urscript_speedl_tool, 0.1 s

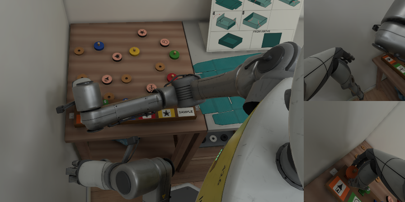R -186 873 505, 0 100 0, -35 0 94, 36, tips 14 24 134, 26 78 136, 7 77 135, -11 47 60. L -106 792 242, -3 94 35, 100 2 4, 104, tips 9 10 133, 25 -112 135, 6 -113 135, -11 -113 131. Base. Camera 1718, 6 86 51, 100 -7 0

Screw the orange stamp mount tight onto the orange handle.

speedl(in_tool([0.001, 0.007, -0.001, 0.01, 0.00, -0.09]), a=5) # right
rq_move(199) # right
set_thumb([0.000, -0.091, 0.025]) # right
set_index([0.014, 0.061, 0.016]) # right
set_middle([0.001, 0.031, 0.011]) # right
set_ring([0.000, 0.000, 0.000]) # right
speedl(in_tool([0.000, 0.000, 0.000, 0.00, 0.00, 0.00]), a=5) # left
rq_move(0) # left
set_thumb([0.000, 0.000, 0.000]) # left
set_index([0.000, 0.000, 0.000]) # left
set_middle([0.000, 0.000, 0.000]) # left
set_ring([0.000, 0.000, 0.000]) # left
set_base([0.000, 0.000, 0.00])
